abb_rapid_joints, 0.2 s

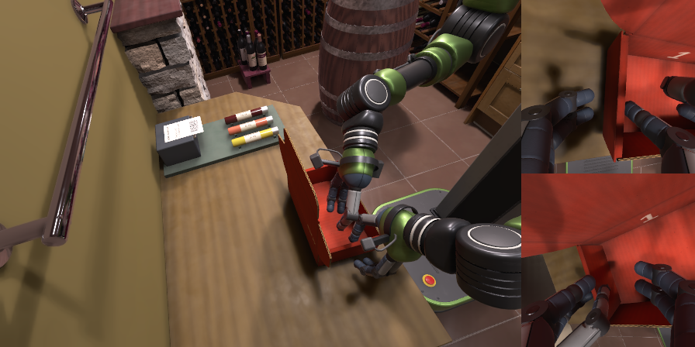R joints -18 6 91 54 -51 107, 578 50 917, 34 35 -87, -28 -85 -45, 44, tips 0 -23 144, 12 38 146, -12 38 147. L joints 2 4 91 54 -82 76, 560 114 878, 34 -23 -91, -8 -97 21, 32, tips 0 25 146, 12 -24 147, -12 -24 146. Torso joints 709. Base. Camera 749 266 1410, -8 -61 -78, -95 28 -12
T_ROB_R: MoveAbsJ [-18.4,5.8,90.5,54.4,-50.9,106.9], vmax, fine, tool0;
T_ROB_R: g_MoveTo 43.7;
T_ROB_R: Set_thumb [0.0,-22.7,144.0];
T_ROB_R: Set_index [11.5,37.9,146.5];
T_ROB_R: Set_middle [-11.5,38.1,146.7];
T_ROB_L: MoveAbsJ [1.7,3.9,90.6,54.3,-82.0,76.2], vmax, fine, tool0;
T_ROB_L: g_MoveTo 31.9;
T_ROB_L: Set_thumb [0.0,25.1,145.9];
T_ROB_L: Set_index [11.5,-24.1,146.9];
T_ROB_L: Set_middle [-11.5,-23.8,146.4];
Set_torso [709.2];
Set_base [0.0,0.0,0.0];

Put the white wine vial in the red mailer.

T_ROB_R: MoveAbsJ [-14.1,2.5,100.6,44.1,-60.4,114.9], vmax, fine, tool0;
T_ROB_R: g_MoveTo 58.5;
T_ROB_R: Set_thumb [0.0,-38.7,146.0];
T_ROB_R: Set_index [11.5,37.6,146.5];
T_ROB_R: Set_middle [-11.5,37.8,146.8];
T_ROB_L: MoveAbsJ [2.4,3.2,95.1,54.1,-84.9,79.0], vmax, fine, tool0;
T_ROB_L: g_MoveTo 31.4;
T_ROB_L: Set_thumb [0.0,24.8,145.8];
T_ROB_L: Set_index [11.5,-24.1,147.0];
T_ROB_L: Set_middle [-11.5,-23.9,146.3];
Set_base [-0.2,0.0,0.0];
